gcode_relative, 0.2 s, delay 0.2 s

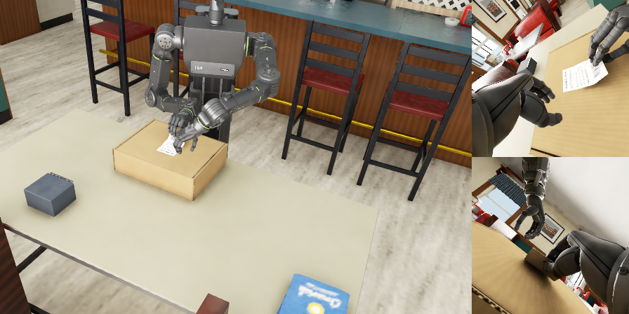R 465 -118 136, 79 -22 -58, 55 -17 82, 0, tips 12 34 103, 17 42 105, 3 42 106, -10 40 101, -23 40 92. L 585 -72 157, -6 0 -100, -10 100 0, 30, tips 12 -18 105, 18 -60 105, 3 -60 105, -10 -62 102, -23 -63 92. Base. Camera 1856 28 1031, -82 6 -58, 0 100 9

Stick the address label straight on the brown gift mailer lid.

T1 G91 G1 X0.4 Y0.2 Z0.3 A0.0 B0.0 C-0.3 S0.0
T2 G91 G1 X-9.4 Y-14.4 Z-2.2 A0.0 B0.0 C0.0 S29.8
